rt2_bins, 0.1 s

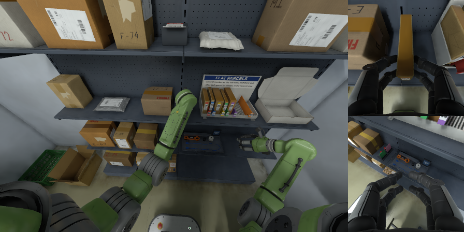R 515 -373 1047, 58 37 -72, 54 -84 0, 12, tips 18 -14 146, 18 14 146, -18 14 147, -18 -14 147. L 697 -24 1149, 70 0 -71, -2 -100 -2, 27, tips 18 20 147, 18 -22 146, -18 -22 146, -18 22 146. Base. Head 3 45. Camera 115 3 1636, 70 4 -71, 6 -100 0

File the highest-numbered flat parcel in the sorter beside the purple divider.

0 128 128 128 128 128 128 231 128 128 128 128 128 128 128 128 128 128 128 128 128 128 125 128 128 129 231 128 128 128 128 128 128 128 128 128 128 128 128 128 128 128 128 128
